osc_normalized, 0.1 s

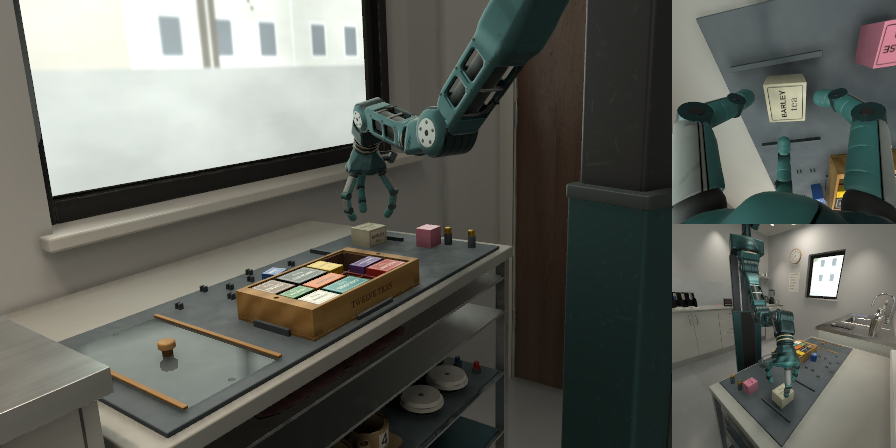R 650 2 88, 1 0 -100, -97 25 -1, 78, tips 0 -47 152, 41 24 152, -41 24 152. Base. Camera -572 655 381, 88 -41 -22, -43 -90 -6

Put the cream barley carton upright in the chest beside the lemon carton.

[-0.001, -0.006, -0.025, 0.001, 0.014, -0.004, -0.06, 0.000, 0.000, 0.000, 0.000, 0.000, 0.000, 0.000, 0.000, 0.000, 0.000, 0.000, 0.000]
